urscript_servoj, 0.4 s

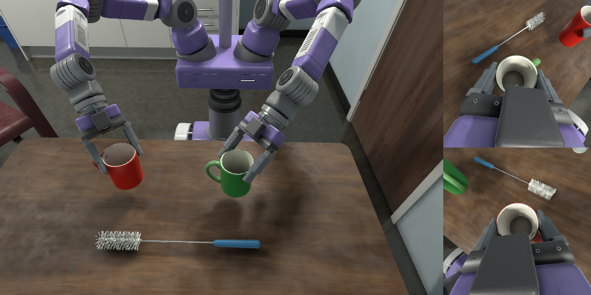R joints 46 53 54 79 -37 35 -38, 647 -237 879, 54 45 -71, 64 -77 0, 79. L joints 16 52 30 80 -6 21 -54, 660 37 881, 50 -59 -64, -76 -65 0, 79. Torso joints 113. Camera 1062 15 1369, -68 -2 -73, -3 100 0
servoj([0.8018, 0.9258, 0.9471, 1.3777, -0.6539, 0.6159, -0.6606]) # right
rq_move(41) # right
servoj([0.2809, 0.9111, 0.5180, 1.3984, -0.0968, 0.3603, -0.9494]) # left
rq_move(41) # left
set_torso([0.113])

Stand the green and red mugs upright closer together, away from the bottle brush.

servoj([0.7741, 0.8208, 0.8293, 1.6800, -0.7024, 0.3631, -0.4923]) # right
rq_move(69) # right
servoj([0.2634, 0.8541, 0.4952, 1.6794, -0.0949, 0.1282, -0.9087]) # left
rq_move(71) # left
